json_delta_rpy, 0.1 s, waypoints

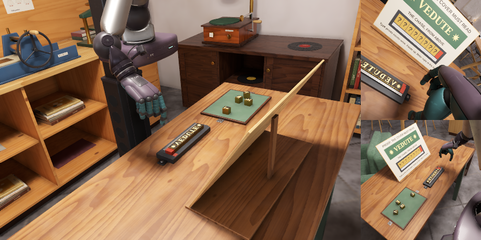R 434 -349 137, 0 0 -100, 100 2 0, 41, tips 15 9 124, 15 85 125, 7 44 74, -10 40 66, -22 39 59. Base. Camera 973 -860 528, -57 67 -48, 79 61 -9

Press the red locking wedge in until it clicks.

{"arm": {"position": {"x": 0.4, "y": -1.3, "z": 0.0}, "rotation": {"roll": 0.1, "pitch": -0.1, "yaw": -0.5}, "grip": 0.42, "thumb": {"thumb_x": 0.1, "thumb_y": -0.1, "thumb_z": 0.0}, "index": {"index_x": 0.0, "index_y": -0.8, "index_z": 0.0}, "middle": {"middle_x": 0.0, "middle_y": 0.0, "middle_z": -0.4}, "ring": {"ring_x": 0.0, "ring_y": -0.1, "ring_z": 0.0}, "little": {"little_x": 0.2, "little_y": 0.3, "little_z": -0.5}}, "base": {"forward": -0.3, "left": 0.3, "turn_left": 0.0}}
